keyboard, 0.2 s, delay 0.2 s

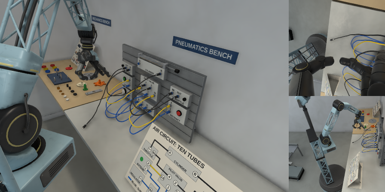R -311 460 1003, -1 99 -15, 68 12 73, 14, tips 0 -20 158, 30 122 160, 0 18 160, -30 125 157. Base. Camera 769, 3 49 87, 100 -5 0

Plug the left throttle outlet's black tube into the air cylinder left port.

> a11 f41 s22 i2 e14 l1 x1
